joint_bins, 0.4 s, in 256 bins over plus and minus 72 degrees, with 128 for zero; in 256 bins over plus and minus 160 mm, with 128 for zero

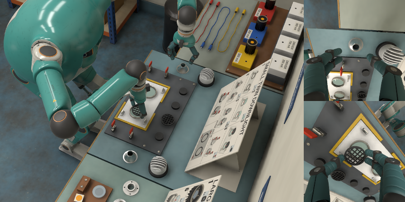R joints 115 77 -62 121 -79 95 115, 460 -181 47, 2 3 -100, -73 69 1, 48, tips 0 -32 146, 12 33 146, -12 33 147. L joints 146 63 -98 103 -67 81 66, 514 116 70, 0 0 -100, 100 1 0, 60, tips 0 39 146, 12 -38 147, -12 -38 147. Torso joints 266. Base. Camera 878 -997 1347, -24 54 -81, 90 43 2

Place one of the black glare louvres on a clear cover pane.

128 125 126 130 127 130 136 67 128 128 128 128 128 128 128 128 128 125 129 127 130 125 125 128 122 128 128 128 128 128 128 128 128 128 128 128 128 128
